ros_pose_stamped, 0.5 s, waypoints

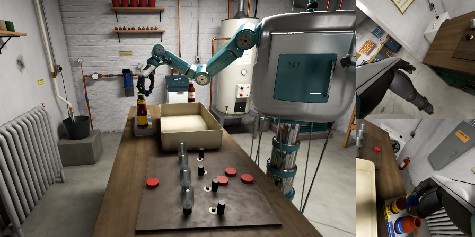R 151 -711 233, 0 1 -100, 94 -35 0, 28, tips 16 27 124, 24 70 125, 6 71 125. L 436 129 260, 0 0 -100, -100 0 0, 96, tips 15 12 123, 21 -106 124, 4 -106 125. Base. Camera 1066 -166 453, -87 -35 -34, -37 93 -1
right_pose: {position: {x: 0.1515, y: -0.7107, z: 0.2331}, orientation: {x: -0.821, y: -0.570, z: -0.003, w: 0.002}}
right_gripper: {position: 0.0280}
right_thumb: {thumb_x: 0.0156, thumb_y: 0.0273, thumb_z: 0.1236}
right_index: {index_x: 0.0238, index_y: 0.0697, index_z: 0.1251}
right_middle: {middle_x: 0.0064, middle_y: 0.0707, middle_z: 0.1248}
left_pose: {position: {x: 0.4363, y: 0.1293, z: 0.2599}, orientation: {x: 0.707, y: -0.707, z: 0.000, w: 0.000}}
left_gripper: {position: 0.0960}
left_thumb: {thumb_x: 0.0152, thumb_y: 0.0120, thumb_z: 0.1231}
left_index: {index_x: 0.0212, index_y: -0.1057, index_z: 0.1242}
left_middle: {middle_x: 0.0041, middle_y: -0.1062, middle_z: 0.1253}
base: {forward: 0.0000, left: 0.0000, turn_left: 0.000}

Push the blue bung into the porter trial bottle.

right_pose: {position: {x: 0.1161, y: -0.7775, z: 0.2154}, orientation: {x: -0.860, y: -0.510, z: 0.000, w: 0.001}}
right_gripper: {position: 0.0134}
right_thumb: {thumb_x: 0.0166, thumb_y: 0.0503, thumb_z: 0.1166}
right_index: {index_x: 0.0218, index_y: 0.0579, index_z: 0.1218}
right_middle: {middle_x: 0.0061, middle_y: 0.0587, middle_z: 0.1208}
left_pose: {position: {x: 0.4364, y: 0.1293, z: 0.2600}, orientation: {x: 0.707, y: -0.707, z: 0.000, w: 0.000}}
base: {forward: 0.0000, left: 0.0001, turn_left: 0.000}
